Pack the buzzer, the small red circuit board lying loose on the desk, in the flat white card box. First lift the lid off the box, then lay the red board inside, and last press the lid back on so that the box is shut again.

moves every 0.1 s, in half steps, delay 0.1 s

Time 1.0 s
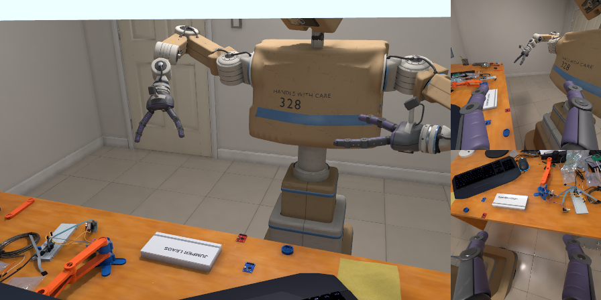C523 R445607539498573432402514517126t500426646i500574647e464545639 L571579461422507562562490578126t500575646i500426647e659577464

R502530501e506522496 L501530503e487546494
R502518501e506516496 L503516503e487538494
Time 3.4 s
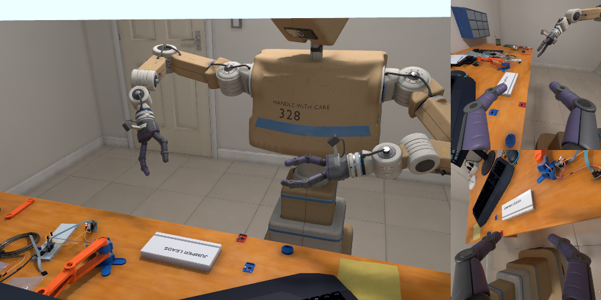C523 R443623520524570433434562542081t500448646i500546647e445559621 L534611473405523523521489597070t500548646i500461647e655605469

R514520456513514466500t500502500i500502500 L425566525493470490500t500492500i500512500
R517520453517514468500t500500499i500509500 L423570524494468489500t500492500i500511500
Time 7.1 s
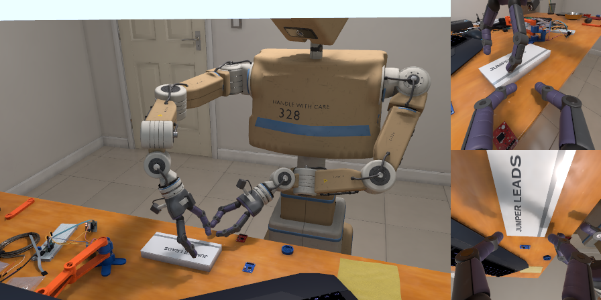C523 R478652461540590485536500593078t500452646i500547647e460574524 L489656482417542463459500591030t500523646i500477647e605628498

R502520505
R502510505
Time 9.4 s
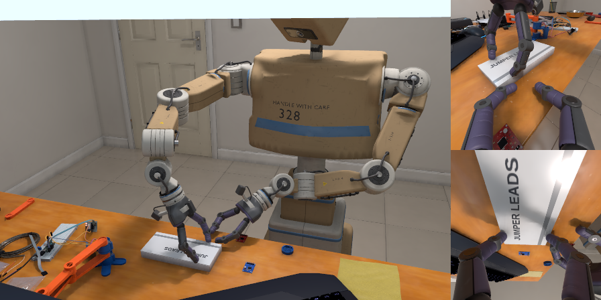C523 R478656461540590485536500593068t500459646i500543646e461577524 L488660479417542463459500591030t500523646i500477647e604627497

L498502486498500499500e491494496
R503496503 Le492496498
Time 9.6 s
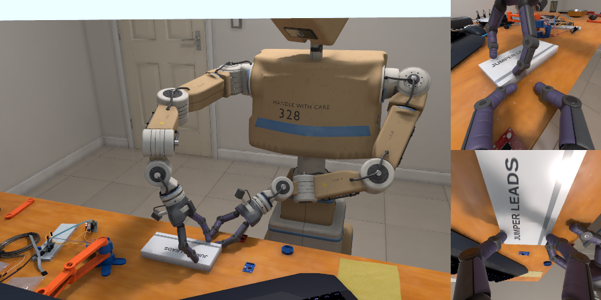C523 R478656461540590485536500593068t500459646i500543646e461577524 L488661477417542463459500591030t500523646i500477647e603626496

R505492504 L500496496
R505486504
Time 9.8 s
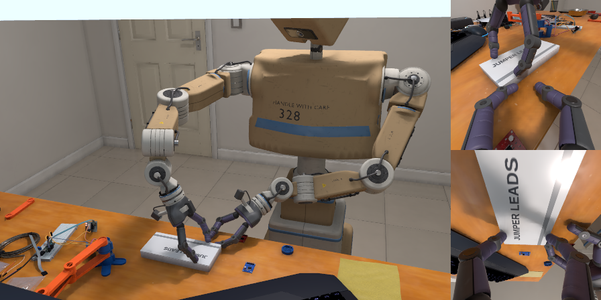C523 R478656461540590485536500593068t500458646i500543647e461577524 L487661477418542463459500591028t500523646i500479646e603626496

R506478505 L501496498i500497500
R506470505
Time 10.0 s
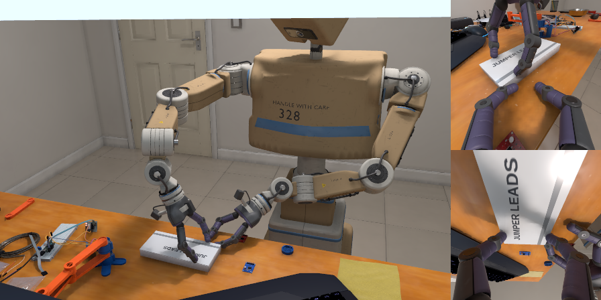C523 R478655461540591485536500593068t500458646i500543647e461577524 L487661477418542462459500591028t500523646i500479646e603626496

R506464505 Li500496501
R505474504 Li500498501
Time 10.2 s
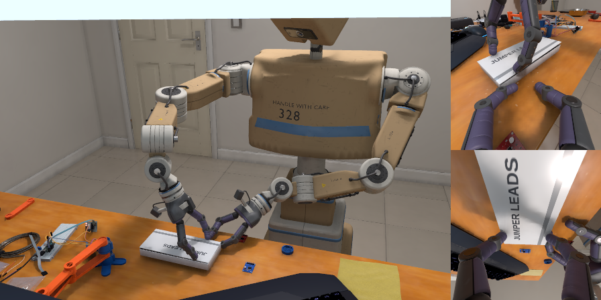C523 R478653461540591485536500593068t500459646i500543647e460575524 L487661476418542462459501591029t500523646i500478646e603626496

Li500500501
Li500501500
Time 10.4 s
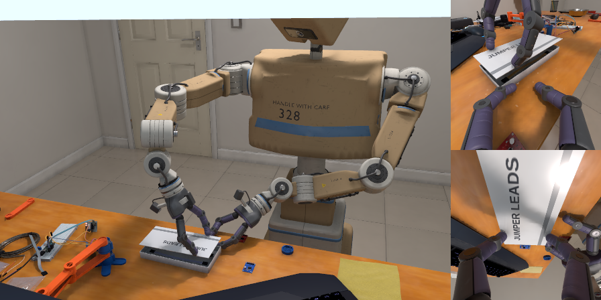C523 R478650461540590485536500593068t500459646i500543647e460574524 L487661476417542463459500591031t500523646i500476647e603626496

R505496504500498500500
hold
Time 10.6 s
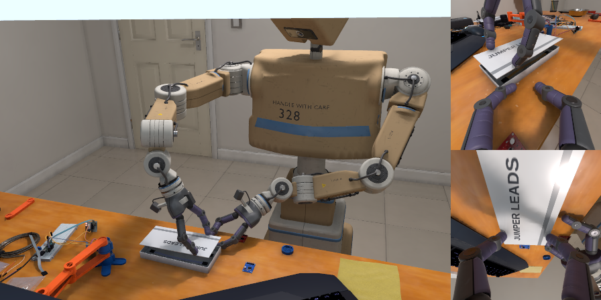C523 R478650461540590485536500593068t500459646i500543647e460574524 L487661476417542463459500591030t500523646i500476647e603626496

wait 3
R505496504
R506494505
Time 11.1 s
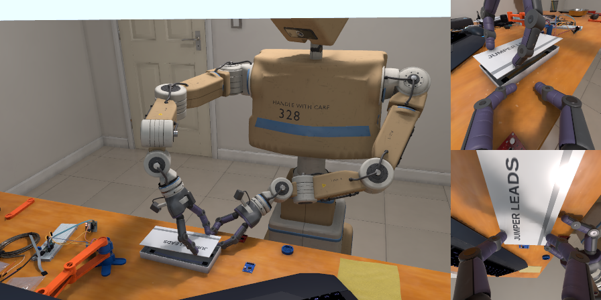C523 R478650461540590485535500594068t500459646i500543647e460573524 L487661476417542463459500591030t500523646i500477647e603626496

hold
hold
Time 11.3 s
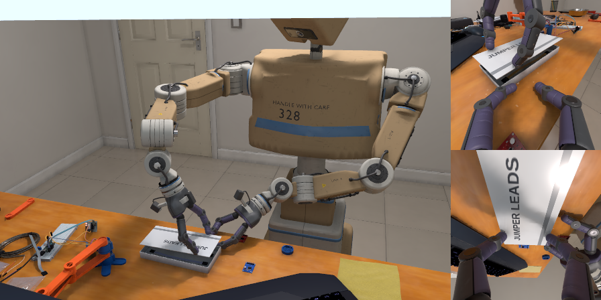C523 R479650461540590485535500594068t500459646i500543647e460573525 L487661476417542463459500591030t500523646i500477647e603626496

R499496506500502500500 L505494503
R480498519500504500500t500524495i500465492 L526478505
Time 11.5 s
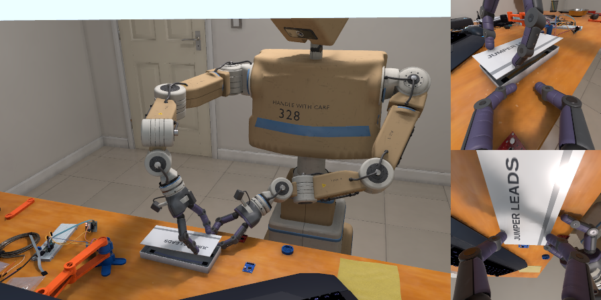C523 R479649462540590485535500594068t500459646i500543647e459573525 L487661476417542463459500591030t500523646i500477647e603626496

R458498534500508500500t500520496i500471494 L549462507
R437500546500512500500t500517497i500475496 L573454503e570510464
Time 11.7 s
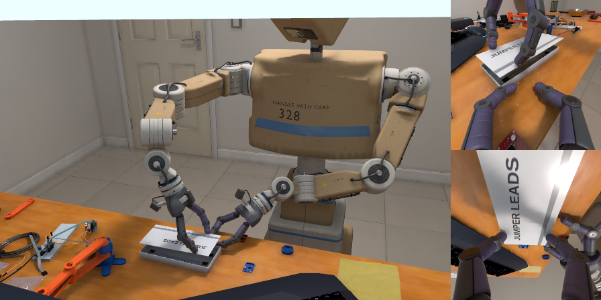C523 R477649463540590485536500593068t500459646i500543647e457574526 L489660477417542463459501591030t500523646i500477647e605626495

R427500554502512501500t500514498i500479497 L589454497e582506461
R419500557502514501500t500513499i500481498 L603458488e595502462
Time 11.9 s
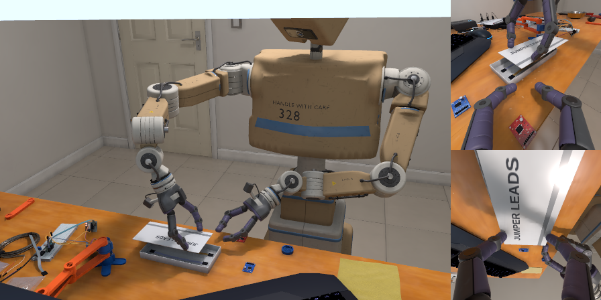C523 R470650467539590483540500592068t500459646i500543647e452574531 L496655477417542463459500591030t500523646i500477647e612628491

R419500557502514501500t500511499i500483498 L605462482e599498466
R419502555502514501500i500484498 L604470480e598492473
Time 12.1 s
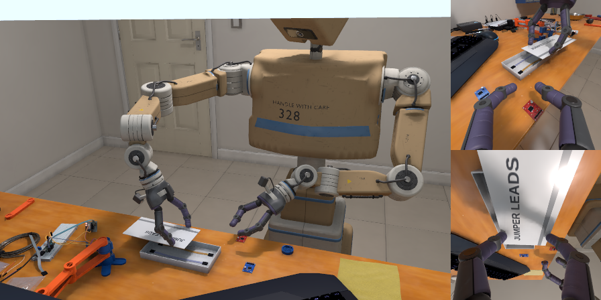C523 R461650473538591482545499589068t500459646i500543647e447574537 L507651476418543463459500591030t500523646i500477647e622628487

R417500556502514501500t500510499i500485499 L606474476e604486475
R419500557502514501500t500509499e478488538 L603476473e601478481
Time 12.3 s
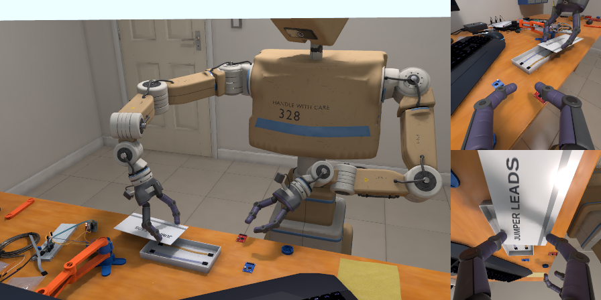C523 R452651479537591480549499587068t500459646i500543647e444574543 L518648474418543463459500591030t500523646i500477647e633627484

R421502556501514503500i500486499 L596480474e598470484
R428506551501512503500 L586484476e587466487
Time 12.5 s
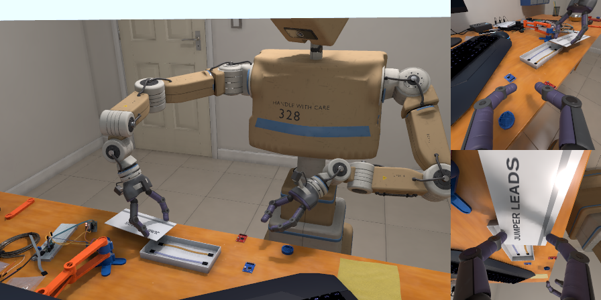C523 R443651484536591479554498584068t500459646i500543647e441573547 L528645471418542463459501591030t500523646i500477647e643625482

R440514543502510501500i500487498 L569488479e570468492
R461528526502508501500 L541492488e541480497
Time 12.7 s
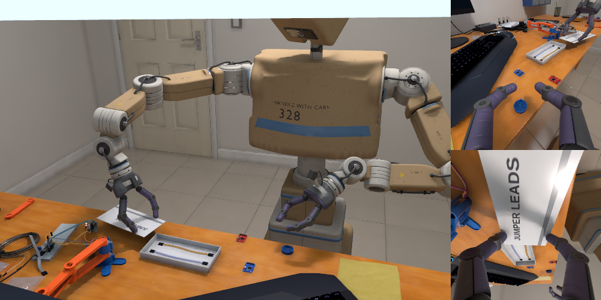C523 R435652490535591477557499582068t500459646i500543647e439572551 L537644468417542463459501591030t500523646i500477647e653622481

R483536514t500508499 L517496497e514490498
R496534505499502502500i500487499 Le501498498
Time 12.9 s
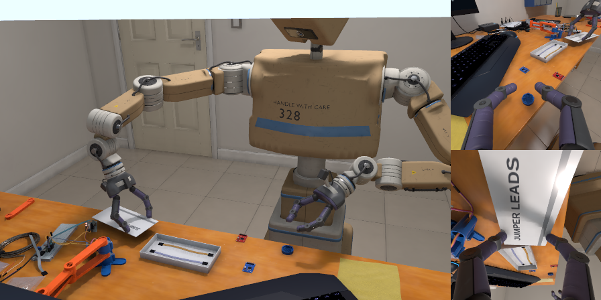C523 R430655493534591477560498580068t500459646i500543647e439574550 L542643466417542463459500591030t500523646i500477647e658620481

R501526503
R504512502
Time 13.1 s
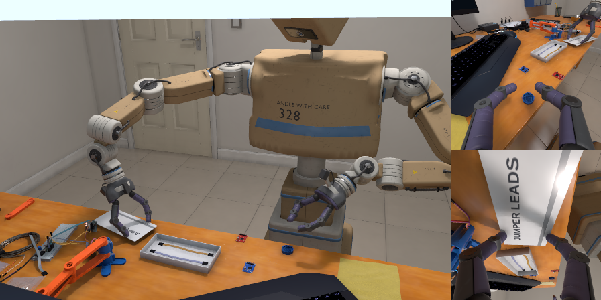C523 R429659493534591477560498580068t500459646i500543647e440576550 L542643466417542463459500591030t500523646i500477647e658619480

hold
hold
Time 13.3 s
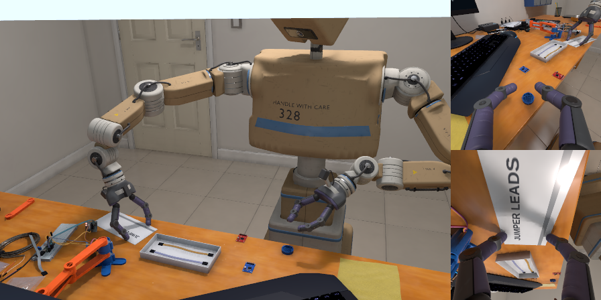C523 R429661493533591476561499580068t500459646i500543647e440577550 L542643466417542463459500591030t500523646i500477647e658619480

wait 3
L500498500
hold
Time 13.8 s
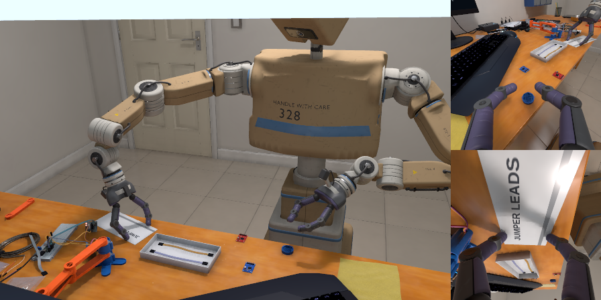C523 R429661493533591476561499580068t500459646i500543647e440577550 L542643466417542463459500591030t500523646i500477647e658619480

hold
hold
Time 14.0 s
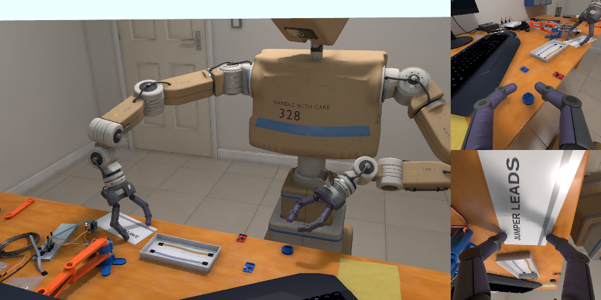C523 R429661493533591476561499580068t500459646i500543647e440577550 L542643466417542463459500591030t500523646i500477647e658619480

R504496502t500507499i500489499
R504494502t500501500i500495500
R504486502t500495500i500502500
R505476503t500493500i500505500 L503498503
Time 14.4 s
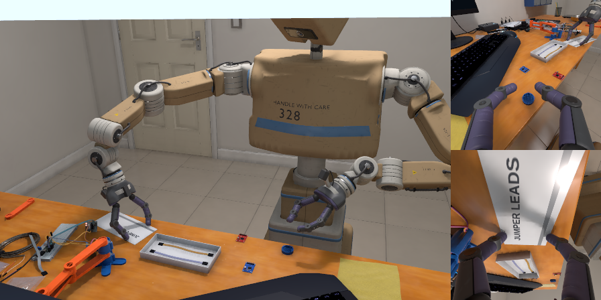C523 R429660493533591476561499580068t500459646i500543647e440577550 L542643466417542463459500591030t500523646i500477647e658619480

R505460503t500493500
R505450504
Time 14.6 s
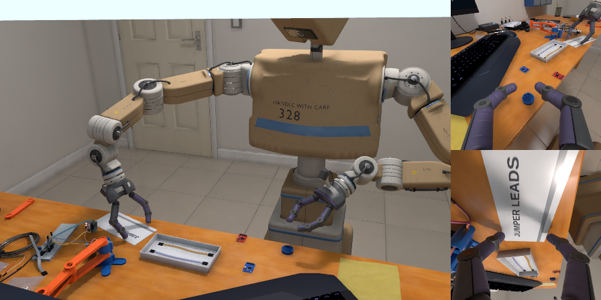C523 R429658493533591476561499579075t500454646i500546647e439576551 L542643466417542463459500591030t500523646i500477647e658620480

R504462502
hold
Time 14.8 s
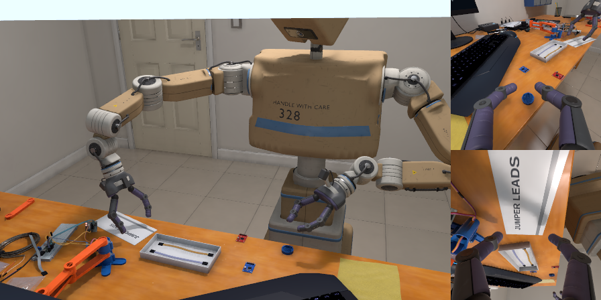C523 R429653493533591476561499579080t500451646i500548647e439573552 L542643467417542463459500591030t500523646i500477647e658620481

hold
hold
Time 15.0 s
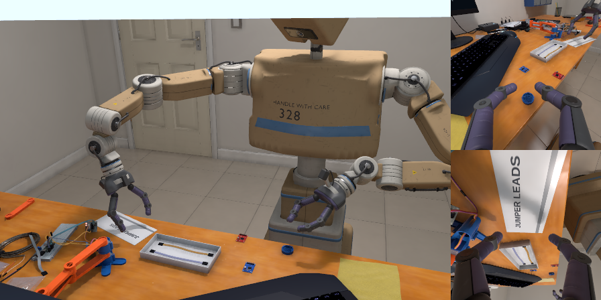C523 R429652493533591476561499579080t500451646i500548647e439572552 L542643466417542463459500591030t500523646i500477647e658620481

R534492498500514500500t500507500i500494500
R562486494500528500500t500513500i500488500
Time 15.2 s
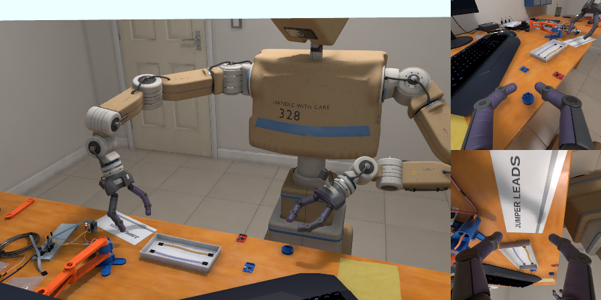C523 R430652493533591476561498579080t500451646i500548647e439572552 L542643466417542463459500591030t500523646i500477647e658620481

R576480493499534502500t500512500
R577482491500536500500t500511500i500488500
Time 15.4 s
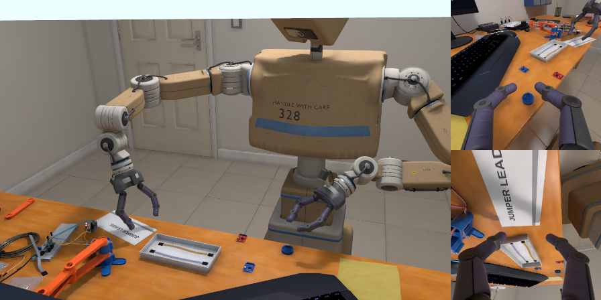C523 R435651492531591473568498573069t500458646i500543647e436574559 L542643466417542463459500591030t500523646i500477647e658620481

R580486489498538499500t500511500i500488500
R580490489498536499500t500512500i500488500
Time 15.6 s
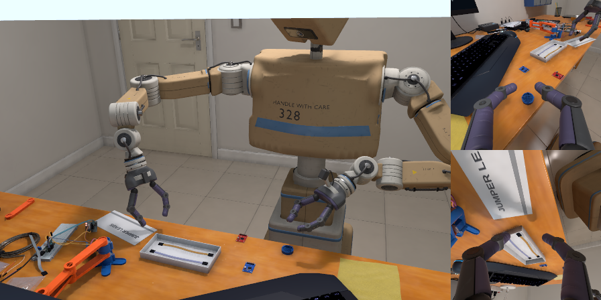C523 R445649491525592469579499561052t500466646i500535647e434575565 L542643467417542463459500591030t500523646i500477647e658620481

R581492491498536499500t500508500
R581494491501536498500t500504499i500493498
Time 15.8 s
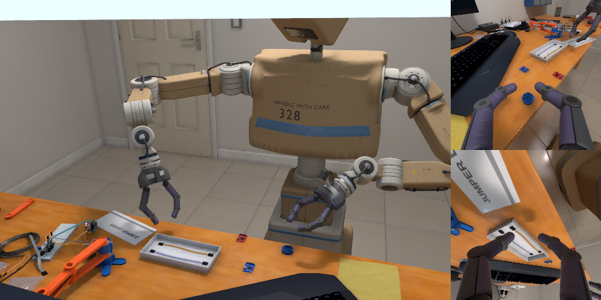C523 R451649490521592466585500552040t500472646i500529647e434576567 L542643466417542463459500591030t500523646i500477647e658620481

R582494489501536498500t500503500i500495500e507504470
R580496489500536500500t500503499i500496499e513502453
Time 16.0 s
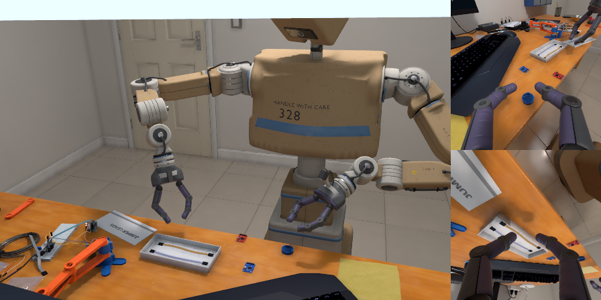C523 R459649489517592463591500541032t500476646i500525646e434577565 L542643467417542463459500591030t500523646i500477647e658620481

R579498490500536500500t500506499i500493499e518502442
R582498489500538500500t500501500i500498500
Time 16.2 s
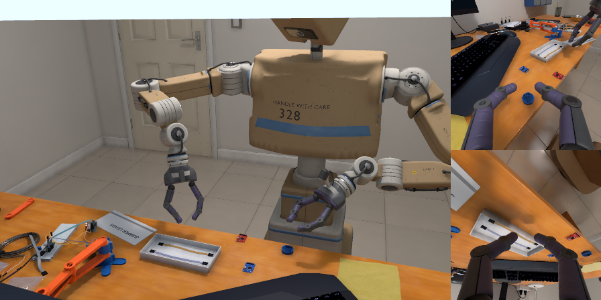C523 R470649487510592461597500525026t500478645i500521646e435577561 L542643467417542463459500591030t500523646i500477647e658620481

R578498488500538500500t500503500i500495499
R583500488500538500500t500498501i500502501e546480405
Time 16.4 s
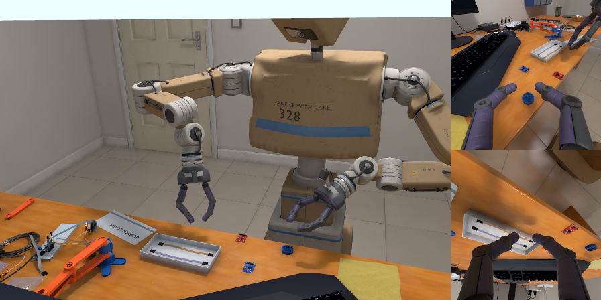C523 R478649485505591460599500512022t500480645i500519646e438577554 L542643466418542463459500591030t500523646i500477647e658620480

R582502489500538500500e560466398
R580504489500538500500i500503501e576460397
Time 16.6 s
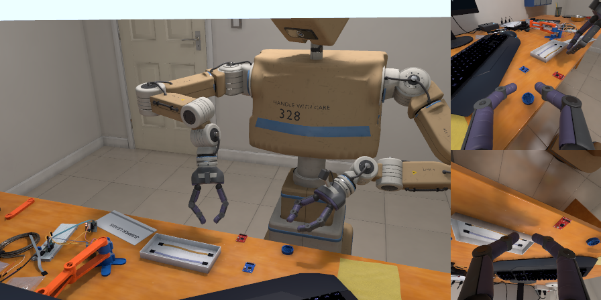C523 R486649484500591459600500498022t500480646i500518646e443576544 L542643466417542463459500591030t500523646i500477647e658620480

R579508490500538500500e591458399
R575508491500536500500e598462411
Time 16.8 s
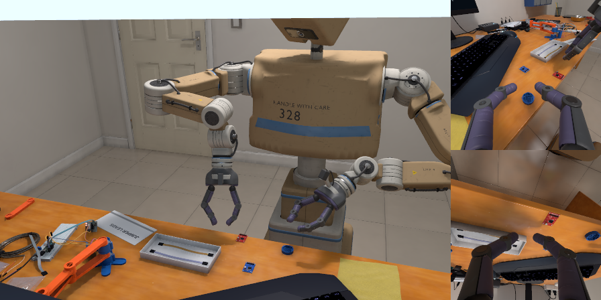C523 R494650483494591460599500485025t500479646i500520646e450572533 L542643466417542463459500591030t500523646i500477647e658620481

R565510493500532500500e597470428 Le500498500
R554510494500526500500e583480448
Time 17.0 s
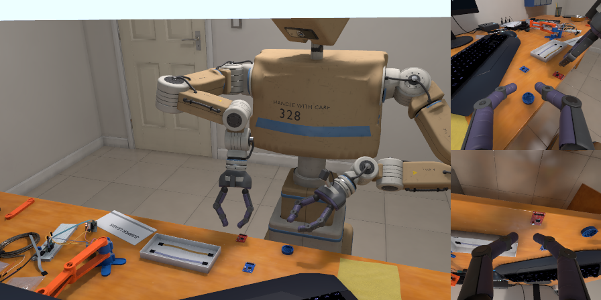C523 R500651482490591461597500475025t500479646i500520646e461568523 L542643466417542463459500591030t500523646i500477647e658620481

R531506499500516500500e551490471
R511500501
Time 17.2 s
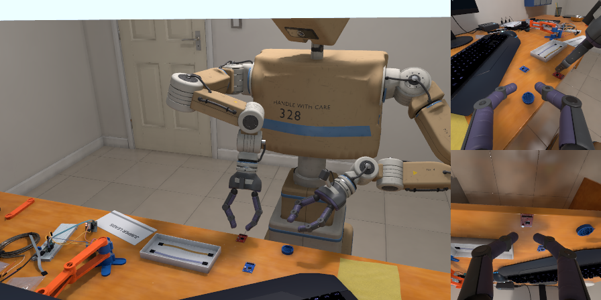C523 R507653481485591462593500464025t500479646i500520646e470565518 L543643466417542463459500591030t500523646i500477647e658620481

hold
hold
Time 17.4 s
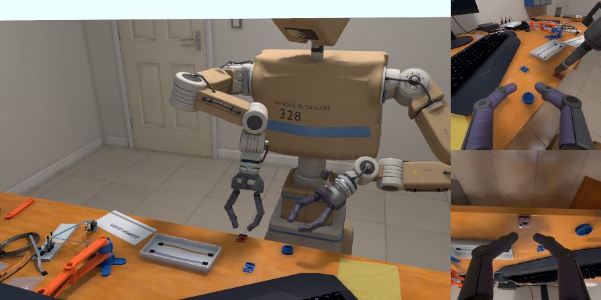C523 R507653481485591462593500463025t500479646i500520646e473565516 L543643466417542463459500591030t500523646i500477647e658620481

hold
hold
R497498503
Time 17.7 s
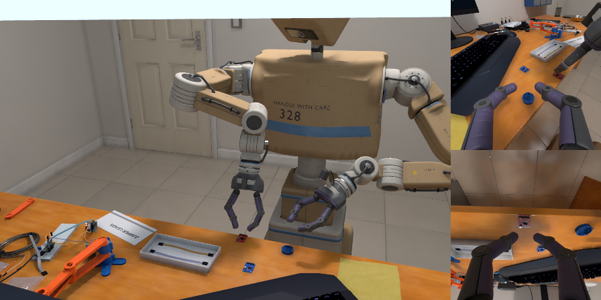C523 R507653481485591462593500463025t500479646i500520646e473565516 L542643466417542463459500591030t500523646i500477647e658620480

hold
R497498501
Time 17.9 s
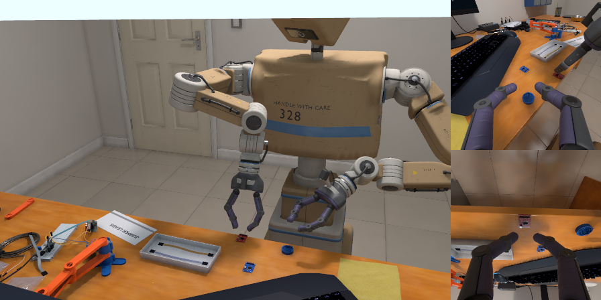C523 R507653481485591462593500463025t500479646i500520646e472565517 L542643466417542463459500591030t500523646i500477647e658620481

hold
hold
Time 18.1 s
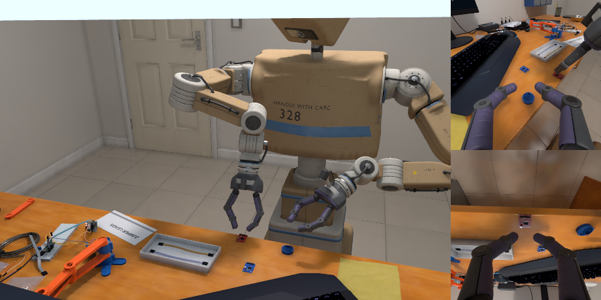C523 R507653480485591462593500463025t500479646i500520646e472565517 L542643466417542463459500591030t500523646i500477647e658620480

hold
R499516506e503502497
R498536508502502501500e510510493
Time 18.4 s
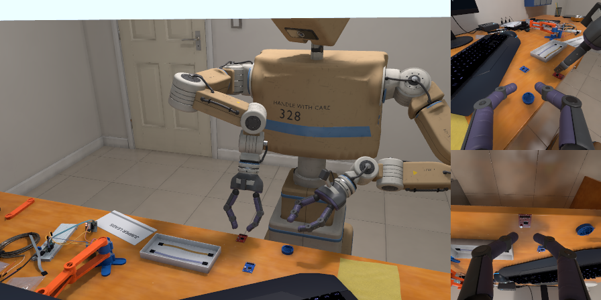C523 R507653480485591462593500463025t500479646i500520646e472565517 L542643466417542463459500591030t500523646i500477647e658620480

R498540508e506516492
R500532504e504518495
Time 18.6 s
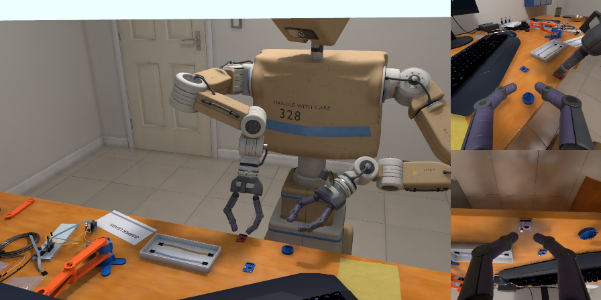C523 R506657481485592463593500463025t500479646i500520646e473566516 L542643466417542463459500591030t500523646i500477647e658620481

R500518504
hold
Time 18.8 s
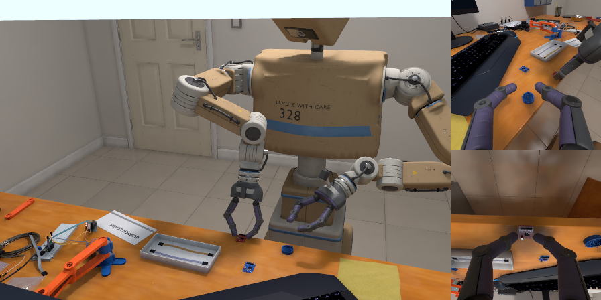C523 R506660481484592463593501463025t500479646i500520646e474568516 L542643466417542463459500591030t500523646i500477647e658620481

hold
R498502504t500504500i500496500
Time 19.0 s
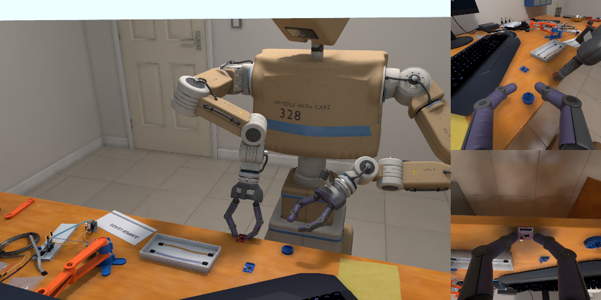C523 R507661481484591463593501463025t500479646i500520646e474568515 L542643466417542463459500591030t500523646i500477647e658620481

R498500504
Rt500505500
Rt500505500i500496500
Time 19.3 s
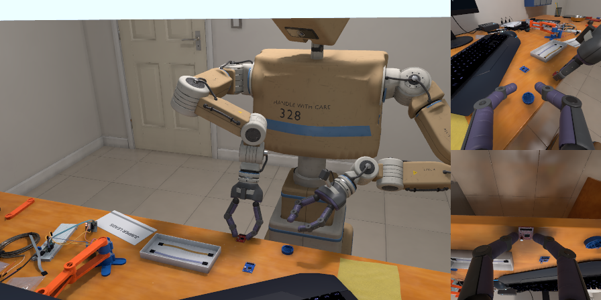C523 R506661481484591463593501463023t500480646i500519646e474567516 L542643466417542463459500591030t500523646i500477647e658620481

Rt500505500i500496500
Rt500502499i500497499
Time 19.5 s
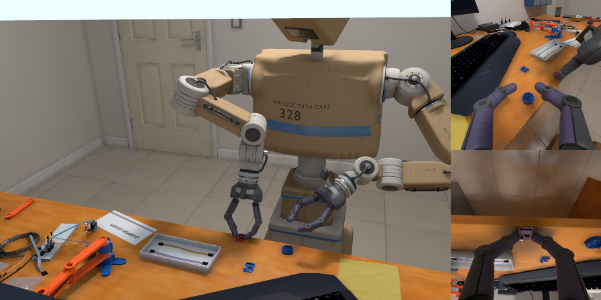C523 R506661482484592463593501463018t500482647i500517647e474567516 L542643466417542463459500591030t500523646i500477647e658620481

R502500501t500505497i500493497
R502496501t500507497i500491496
R501486503
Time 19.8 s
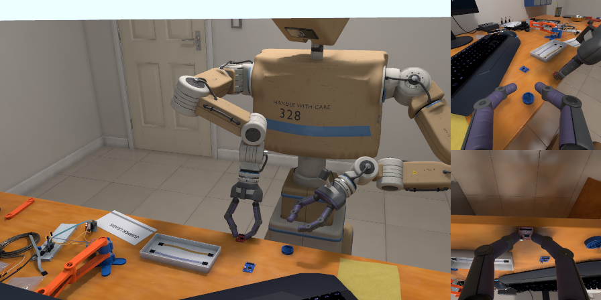C523 R506661481484592463593501463018t500482646i500516646e474567515 L542643466417542463459500591030t500523646i500477647e658620481

R499474502t500504499i500495499
R499464502t500503499i500497499e499466506
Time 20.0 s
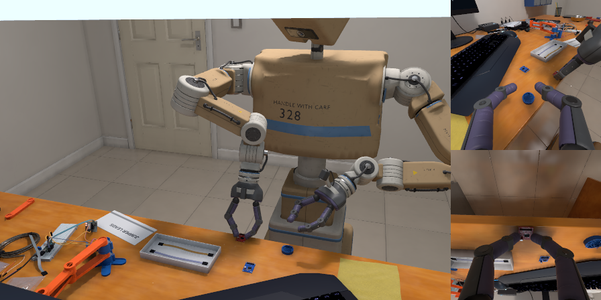C523 R506660481484592463593501463016t500483646i500516646e474567516 L542643466417542463459500591030t500523646i500477647e658620481

R501458503e505452504
R501458503i500496499e504454506
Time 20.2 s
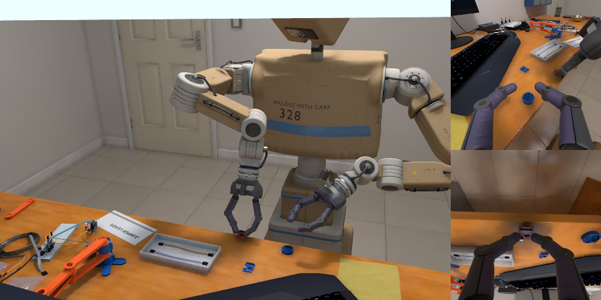C523 R506658481484592463593501462017t500483646i500516646e474564516 L542643466417542463459500591030t500523646i500477647e658620481

R499470502
hold
